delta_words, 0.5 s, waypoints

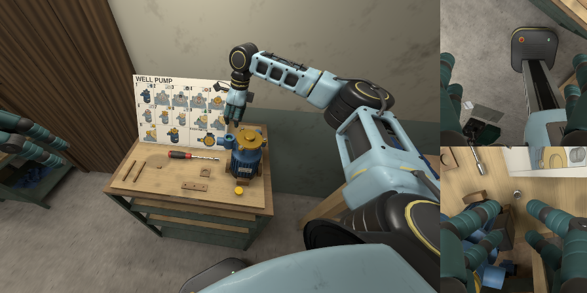R 53 394 481, -7 100 -6, 39 8 92, 25, tips 19 -20 131, 19 20 131, -19 20 131, -19 -20 131. L -305 184 123, 0 100 0, 91 0 41, 112, tips 19 66 131, 19 -66 131, -19 -66 131, -19 66 131. Base. Head -24 49. Camera 1390, 0 75 66, 100 0 0

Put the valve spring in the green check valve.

R down 104 tipaway 0 open 1t500500500i500500500m500500500r500499500 L right 0 B500500500
